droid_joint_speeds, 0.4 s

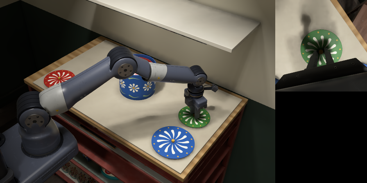R joints 34 72 35 1 67 -9, 620 -372 36, 9 -4 -99, -43 -90 0, 25. Torso joints 540. Base. Camera -368 -825 1038, 60 48 -64, 62 -78 0

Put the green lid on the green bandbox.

[0.00, 0.00, 0.00, 0.00, 0.00, 0.00, 0.94, 0.000, 0.000, 0.000, 0.000]
